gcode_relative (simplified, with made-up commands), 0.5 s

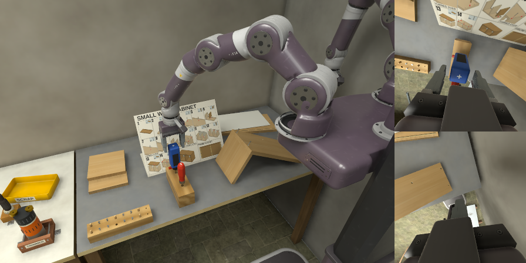R 382 -272 1118, -1 -1 -100, -20 -98 1, 0. L 450 437 1022, -1 0 -100, 2 -100 0, 66. Base. Camera -338 649 1659, 76 -31 -57, -39 -92 -2

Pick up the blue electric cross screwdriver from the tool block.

T2 G91 G1 X0.3 Y0.3 Z-58.8
